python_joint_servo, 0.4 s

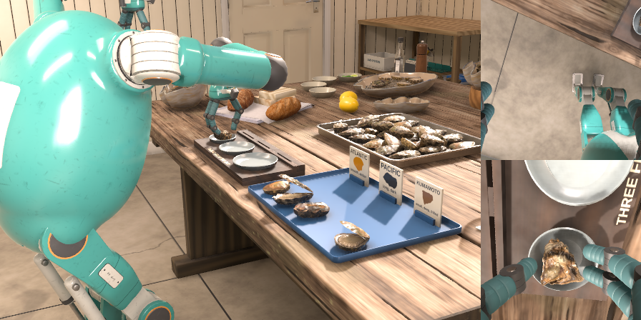R joints 96 28 -64 89 -104 96 88, 479 28 69, -1 1 -100, -98 18 1, 44, tips 0 -32 145, 12 29 147, -12 29 146. L joints 120 96 -60 123 -57 106 -29, 355 280 330, 0 0 -100, 0 -100 0, 126, tips 0 75 145, 12 -74 147, -12 -74 147. Torso joints 412. Base. Camera -635 -1291 531, 63 71 -31, 74 -67 -4
right.servo_j([1.669, 0.494, -1.110, 1.551, -1.810, 1.677, 1.544])
right.gripper.move(0.044)
right.move_thumb(0.000, -0.032, 0.145)
right.move_index(0.012, 0.029, 0.147)
right.move_middle(-0.012, 0.029, 0.146)
left.servo_j([2.089, 1.678, -1.054, 2.152, -1.002, 1.842, -0.503])
left.gripper.move(0.126)
left.move_thumb(0.000, 0.075, 0.145)
left.move_index(0.012, -0.074, 0.147)
left.move_middle(-0.012, -0.074, 0.147)
torso.move(0.412)
base.move(0.000, 0.000, 0.000)

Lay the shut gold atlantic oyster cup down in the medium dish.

right.servo_j([1.676, 0.532, -1.091, 1.605, -1.784, 1.702, 1.554])
right.gripper.move(0.049)
right.move_thumb(0.000, -0.035, 0.145)
right.move_index(0.012, 0.034, 0.147)
right.move_middle(-0.012, 0.034, 0.146)
left.servo_j([2.090, 1.677, -1.054, 2.152, -1.002, 1.843, -0.502])
